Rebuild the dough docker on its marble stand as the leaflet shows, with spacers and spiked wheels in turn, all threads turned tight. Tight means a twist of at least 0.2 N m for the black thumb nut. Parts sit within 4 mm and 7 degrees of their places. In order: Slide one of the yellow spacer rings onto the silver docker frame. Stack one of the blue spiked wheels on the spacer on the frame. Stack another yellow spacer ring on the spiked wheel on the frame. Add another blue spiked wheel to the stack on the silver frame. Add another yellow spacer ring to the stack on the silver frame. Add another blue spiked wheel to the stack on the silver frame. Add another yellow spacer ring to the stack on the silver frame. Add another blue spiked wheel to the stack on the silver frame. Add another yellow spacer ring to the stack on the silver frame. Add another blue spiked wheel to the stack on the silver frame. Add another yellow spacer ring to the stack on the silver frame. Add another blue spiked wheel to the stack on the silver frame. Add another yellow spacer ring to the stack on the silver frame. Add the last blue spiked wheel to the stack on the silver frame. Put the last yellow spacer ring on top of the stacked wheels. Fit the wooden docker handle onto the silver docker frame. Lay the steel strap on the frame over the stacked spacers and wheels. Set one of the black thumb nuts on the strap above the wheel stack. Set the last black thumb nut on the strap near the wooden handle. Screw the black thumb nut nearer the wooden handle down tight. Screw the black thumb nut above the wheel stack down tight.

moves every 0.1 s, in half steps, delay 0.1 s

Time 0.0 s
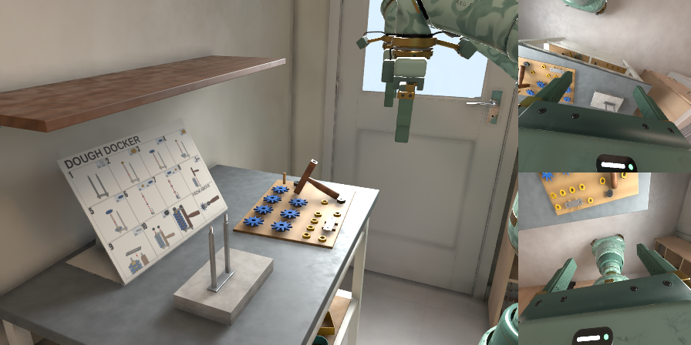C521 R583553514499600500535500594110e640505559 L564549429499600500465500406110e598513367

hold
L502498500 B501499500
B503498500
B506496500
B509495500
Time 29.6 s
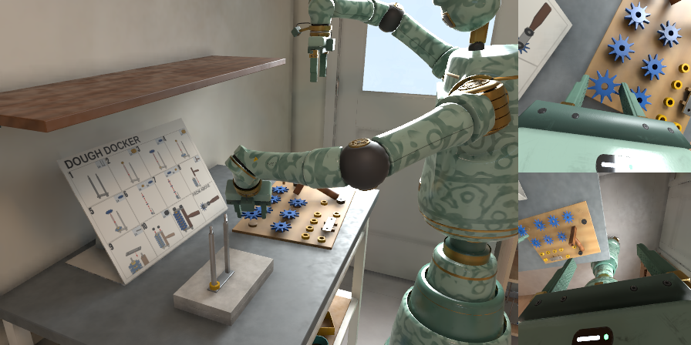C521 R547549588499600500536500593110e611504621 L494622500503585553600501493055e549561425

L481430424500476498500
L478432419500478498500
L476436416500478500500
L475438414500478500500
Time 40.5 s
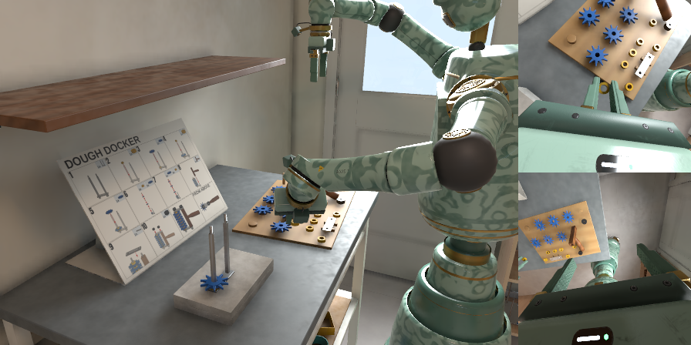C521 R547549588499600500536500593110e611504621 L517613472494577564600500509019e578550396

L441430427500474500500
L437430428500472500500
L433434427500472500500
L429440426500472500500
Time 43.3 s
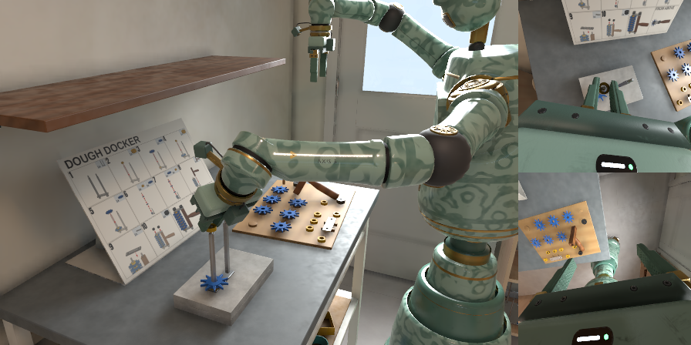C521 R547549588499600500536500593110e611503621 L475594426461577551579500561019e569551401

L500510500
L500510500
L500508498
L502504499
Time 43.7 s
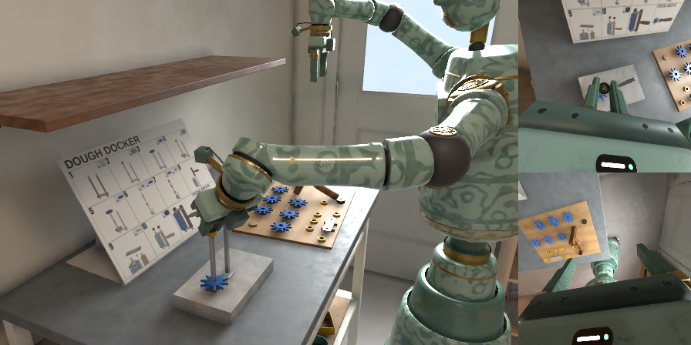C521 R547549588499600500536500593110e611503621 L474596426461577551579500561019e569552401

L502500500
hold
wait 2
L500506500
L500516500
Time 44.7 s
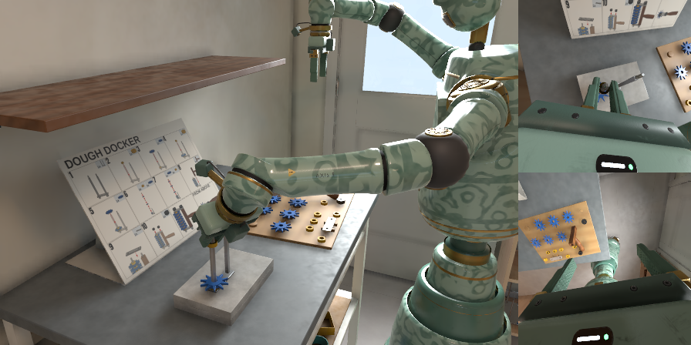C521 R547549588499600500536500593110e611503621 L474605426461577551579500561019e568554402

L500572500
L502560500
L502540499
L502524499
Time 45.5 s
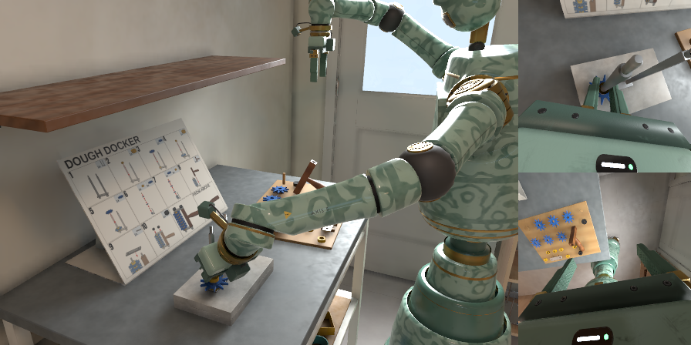C521 R547549588499600500536500593110e611503621 L474621426461577551579500561029e566559405

hold
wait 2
L508494492
L520490484500502500500
L543480481500504500500
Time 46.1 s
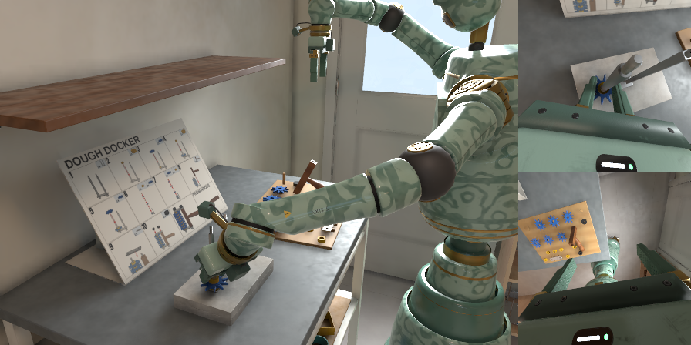C521 R547549588499600500536500593110e611503621 L475621425461577550579500561029e567558403

L563474492500506500500
L575470524502506500500
L579474559502506500537
L577480586500506498500
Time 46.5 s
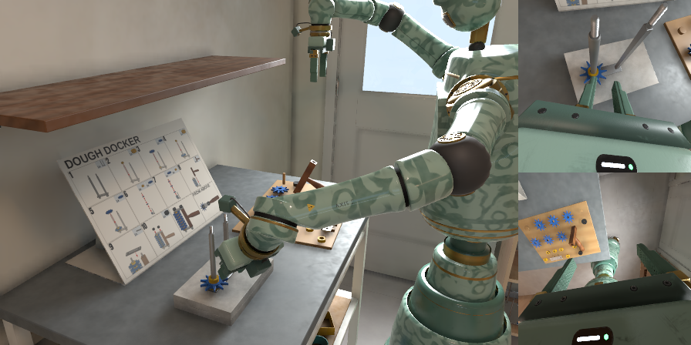C521 R547549588499600500536500593110e611503621 L490615428462577552581501558046e580550395

L568486596500508498500
L554492605502516499500
L540498610502526500500
L527504615502532500500
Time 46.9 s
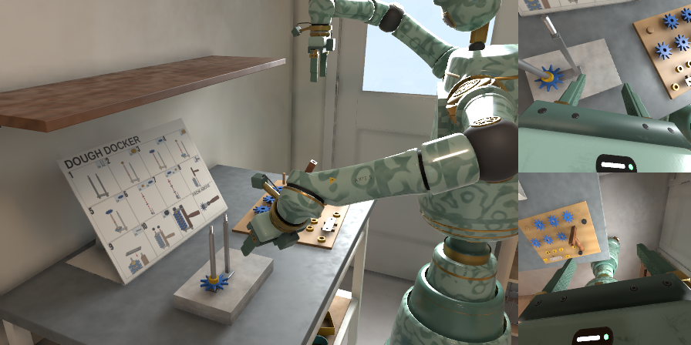C521 R547549588499600500536500593110e611503621 L501613446467577555586500552066e583547393

L520510616502534499500
L520514616500532498500
L523516614500528500500
L525518613500524500500e453532534
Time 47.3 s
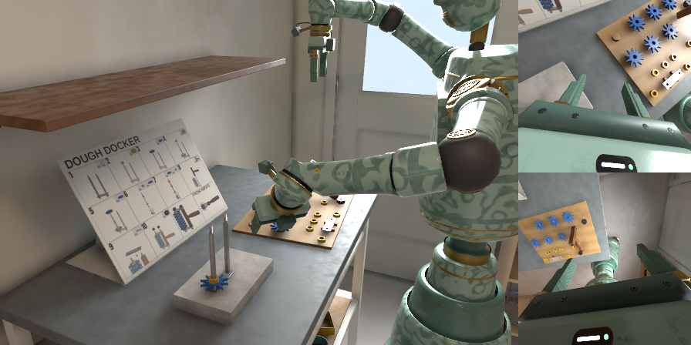C521 R547549588499600500536500593110e611503621 L506616473482577562596500529066e574555399

L528520607500522500500
L526520599500520500500
L524524584500516500500
L516524553500512500500
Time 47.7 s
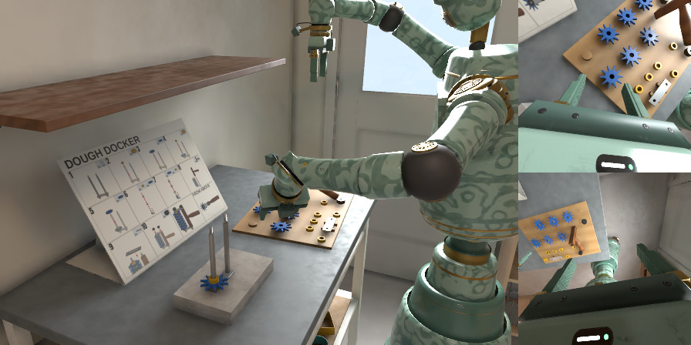C521 R547549588499600500536500593110e611503621 L511620492490577563599500516066e565561407

L511522525500508500500
L504512507
hold
hold
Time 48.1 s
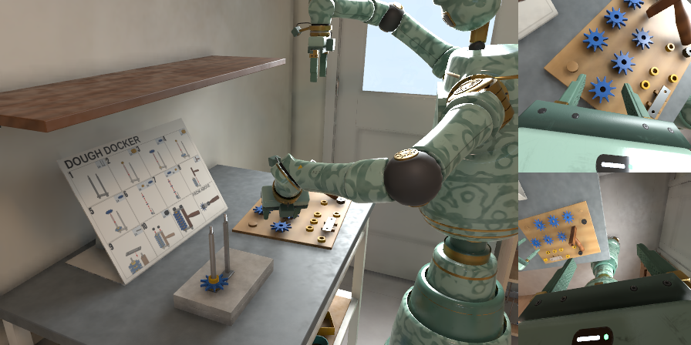C521 R547549588499600500536500593110e611503621 L513624497493577564599500511066e563563409

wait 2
L502508500
L502516500500502500500
L502526500
L500532498
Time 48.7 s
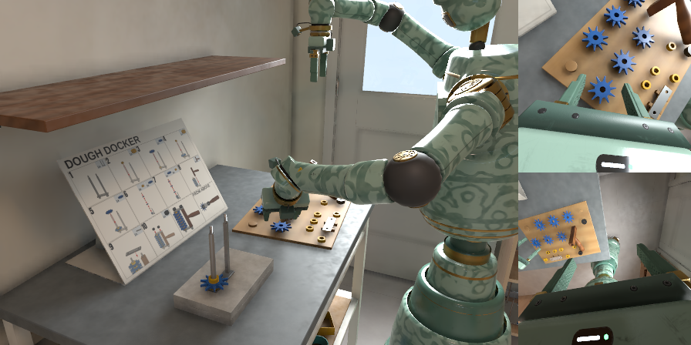C521 R547549588499600500536500593110e611503621 L513626497494577564599500510066e563565409

L500530498
L502520500
L502510500
hold
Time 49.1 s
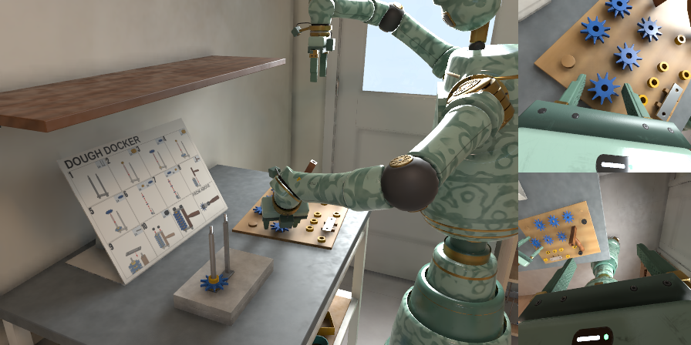C521 R547549588499600500536500593110e611503621 L513632497494577564599500510066e562567410

hold
L500498498500500500481
hold
hold
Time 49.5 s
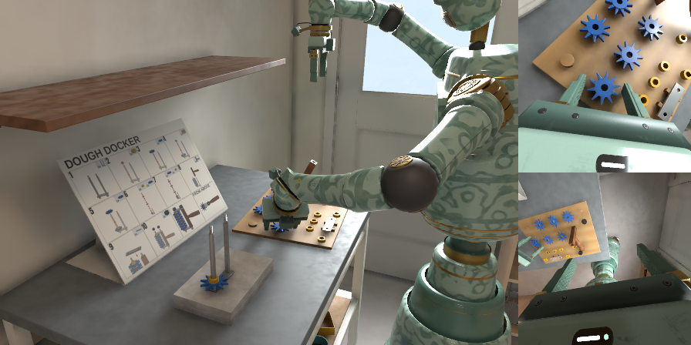C521 R547549588499600500536500593110e611503621 L513632497494577564599500510055e563567410

hold
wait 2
L500486500500498500500
L497472495500496500500
L488450479500492502500
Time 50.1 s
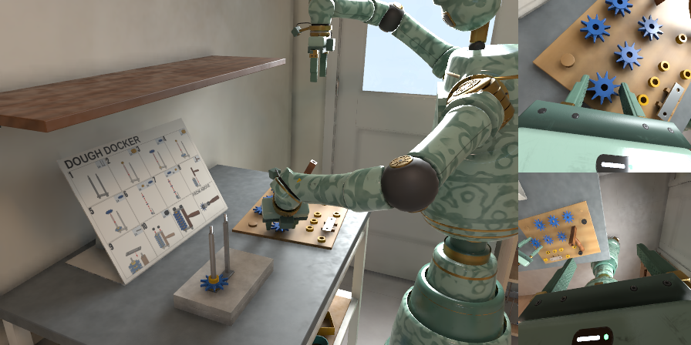C521 R547549588499600500536500593110e611503621 L513630497493577564599500511055e563565409

L480434461502488500500
L471422440502486500500
L465420428500486500500
L460422423500488500500
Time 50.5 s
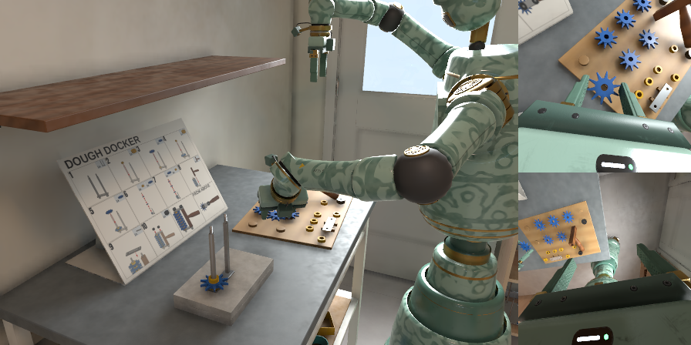C521 R547549588499600500536500593110e611503621 L508617487487576563598500520055e568558403

L459424421500488500500
L460426417500488498500
L458430414500490500500
L457436412500490500500
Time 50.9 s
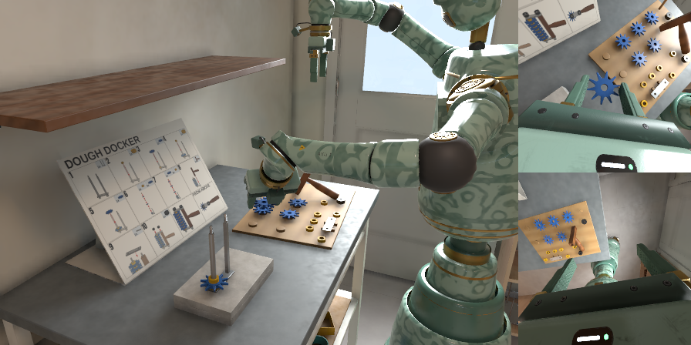C521 R547549588499600500536500593110e611503621 L498599468481576562596500529055e572552399

L455442410500486500500
L452452407500482500500
L447460401498478500500
L444474399498474500500
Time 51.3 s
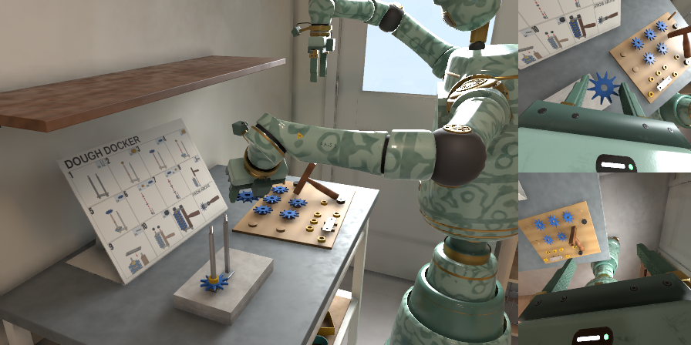C521 R547549588499600500536500593110e611503621 L488589448475576559592499540055e573550399

L444484399498472501500
L447500403500470502500
L454510417500472502500
L471520448498480501500
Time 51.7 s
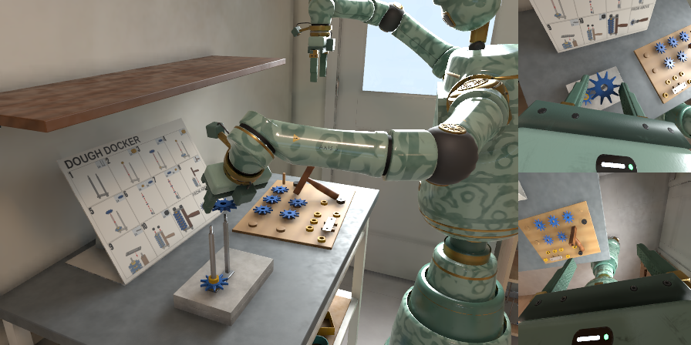C521 R547549588499600500536500593110e611503621 L478587430465576554583499555055e569551401

L487524476498488501500
L495518495
hold
L502500500
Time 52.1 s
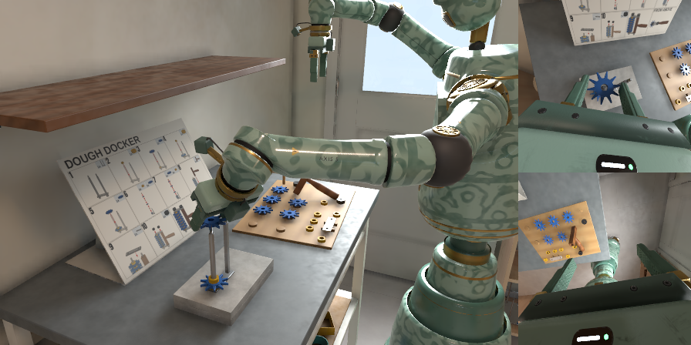C521 R547549588499600500536500593110e611503621 L475591426460576551579500561055e569552401

hold
hold
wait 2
L500500500
L500504502
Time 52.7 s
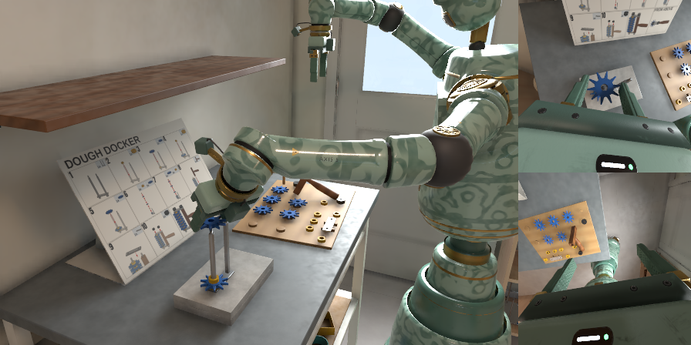C521 R547549588499600500536500593110e611503621 L475591426460576551579500561055e569552401

L501508502
L501510502
L502510500
L502510500
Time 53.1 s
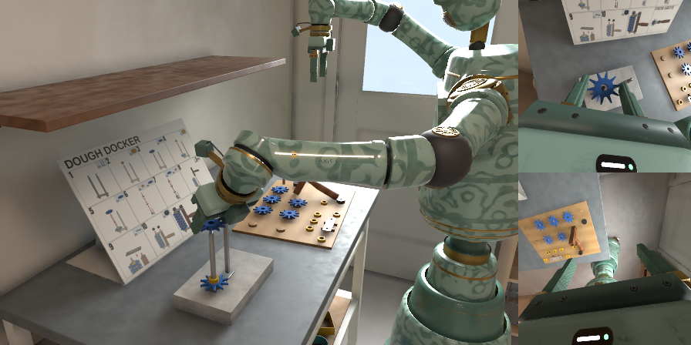C521 R547549588499600500536500593110e611503621 L475593426460576551579500561055e570552401

L500510498
L500510498
L500510500
L501510502
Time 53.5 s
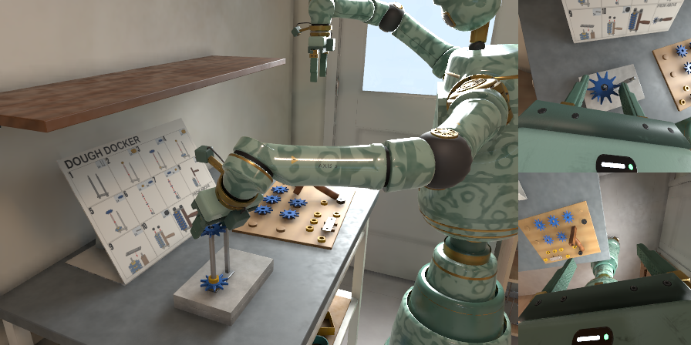C521 R547549588499600500536500593110e611503621 L475596426460576551579500561055e569553401

L502512500
L502510500
hold
hold
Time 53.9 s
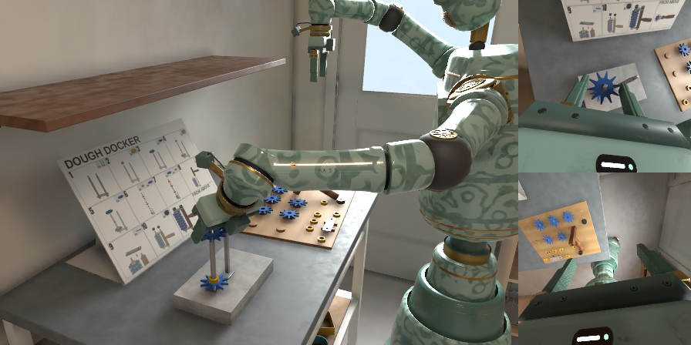C521 R547549588499600500536500593110e611503621 L475598426460576551579500561055e569553401

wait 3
L500498500
hold
hold
L500508500
L502524500
L502548500e493506503
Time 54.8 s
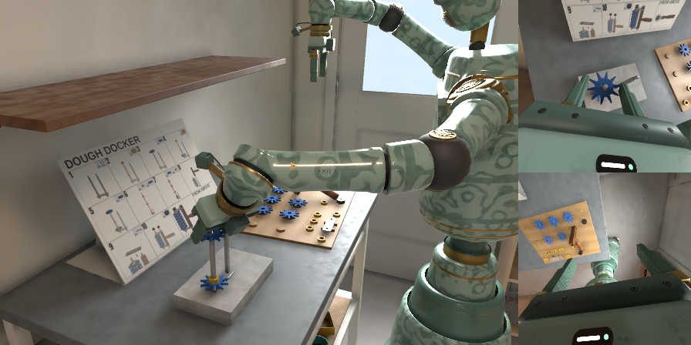C521 R547549588499600500536500593110e611503621 L475600426460576551579500561055e569554402

L502570500
L500578498
L500578498
L500558498
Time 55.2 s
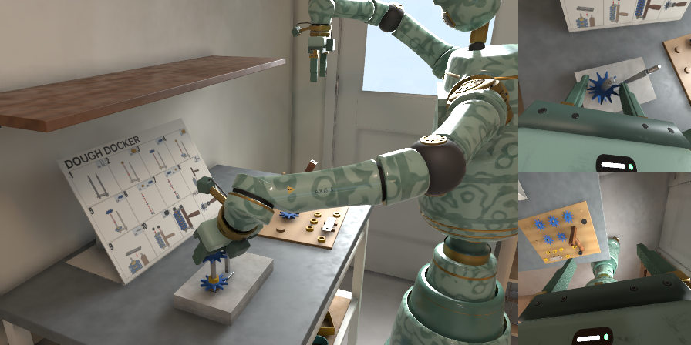C521 R547549588499600500536500593110e611503621 L475613426460576551579500561055e567558404

L502536499
L502516500
L502506500498500500510
L500500500498500500508
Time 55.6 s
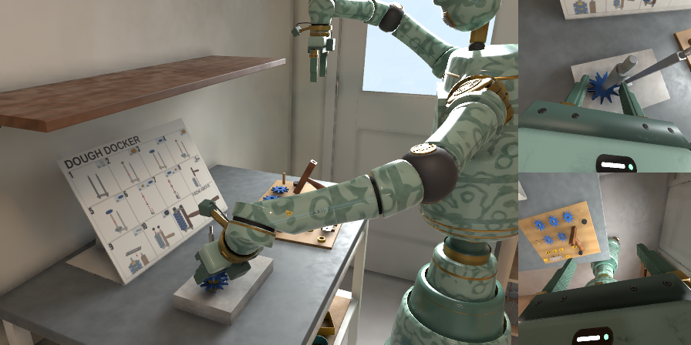C521 R547549588499600500536500593110e611503621 L475621426460576551579500561055e567560404

hold
hold
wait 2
L506490493500502500500
L513478487
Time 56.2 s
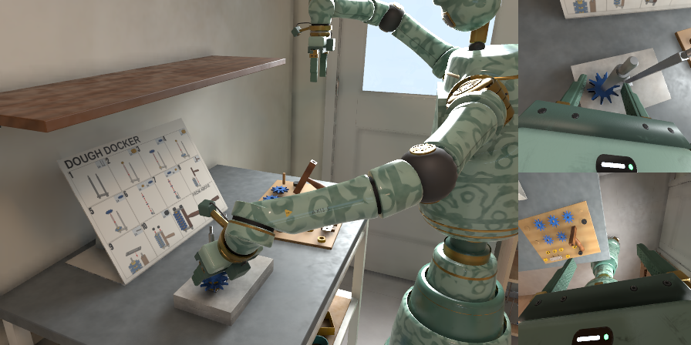C521 R547549588499600500536500593110e611503621 L475621426461577550579500561063e567559404

L528456478502504500500
L544442479502508500500
L566438501500510500500
L582448536500512498469
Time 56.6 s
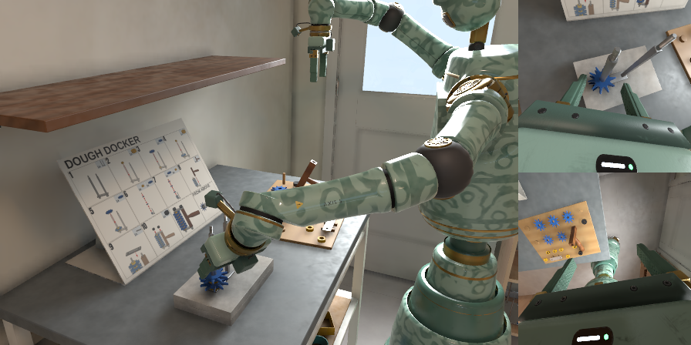C521 R547549588499600500536500593110e611503621 L483610423463577552582501558063e575552397

L585466565500512498500
L581484583500512498500
L575496593500514498500
L571502599502518499500
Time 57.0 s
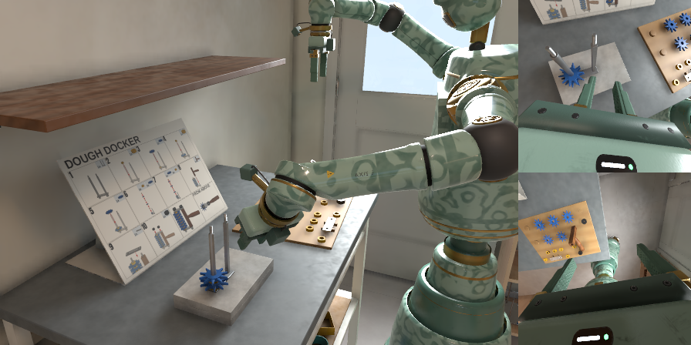C521 R547549588499600500536500593110e611503621 L498605436467577554586501552032e586543392

L567510602502526499500
L560516604502532500500
L555522607500536500500
L551526606500538498500
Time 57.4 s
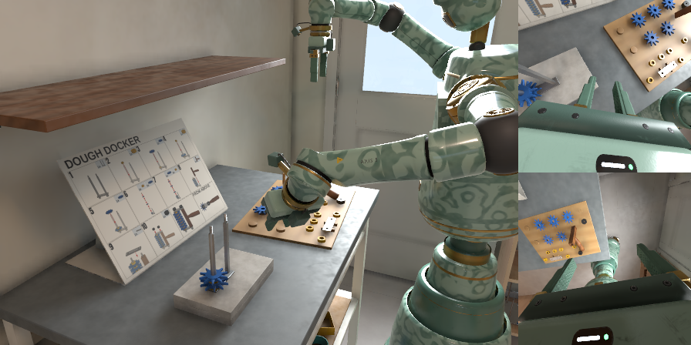C521 R547549588499600500536500593110e611503621 L512608459479577560595501532032e585544392

L551528606500536498500
L550530604502534500500
L553532601500532500500
L553534599500530500500e454540530
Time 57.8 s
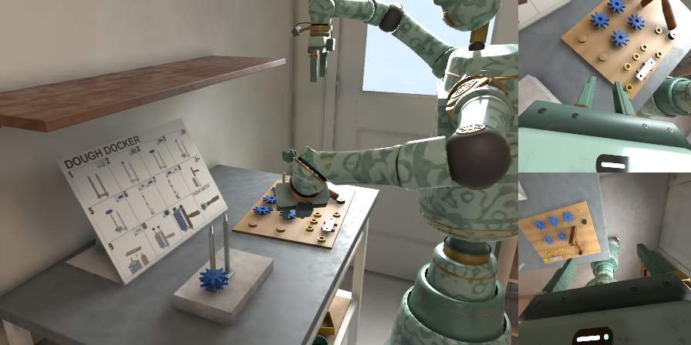C521 R547549588499600500536500593110e611503621 L522614478493577564599500510032e576553397

L549534589500526500500
L540532575500524500500
L530532548500518498500
L515524522500510498500
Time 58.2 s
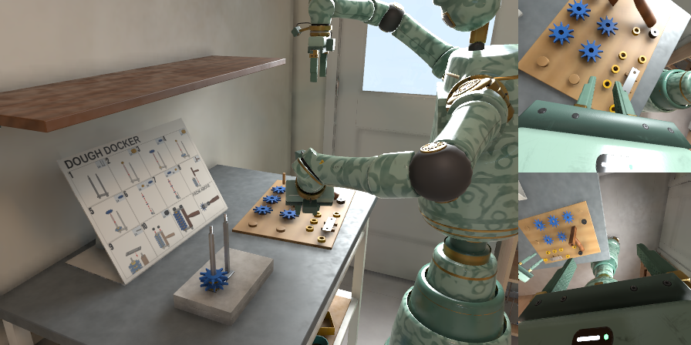C521 R547549588499600500536500593110e611503621 L531621496506577564600500491032e568560403

L504514507500504500500
hold
hold
hold
